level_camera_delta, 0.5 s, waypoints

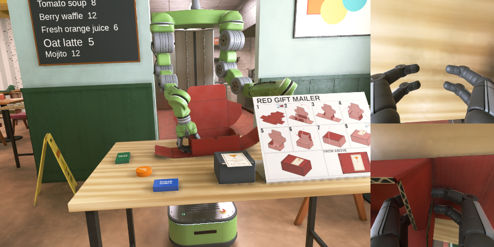R 13 364 1048, 17 97 19, -98 18 -6, 0, tips 19 -8 129, 18 4 128, -18 9 130, -18 -6 129. L 434 347 1087, -9 100 0, -99 -9 -10, 46, tips 18 31 131, 18 -31 130, -18 -30 130, -18 31 131. Base. Camera 368, -1 22 98, 100 4 0

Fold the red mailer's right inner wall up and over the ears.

R501511503503500498500t500513491i500481487m500479485r500519485 L446482494502500501499t500499499i500500500m500500500r500501500 B500500500
